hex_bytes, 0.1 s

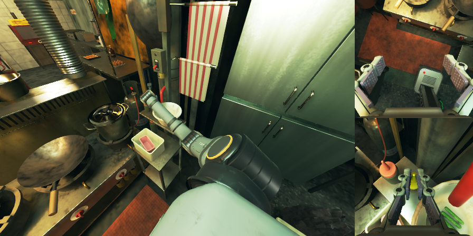R -166 484 691, -7 64 76, 100 0 10, 10. L -505 278 -134, -41 90 13, 32 2 95, 106. Camera 823, 0 68 73, 100 0 0

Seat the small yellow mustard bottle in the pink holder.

7F67AC767800800800FFF800800800800800800000
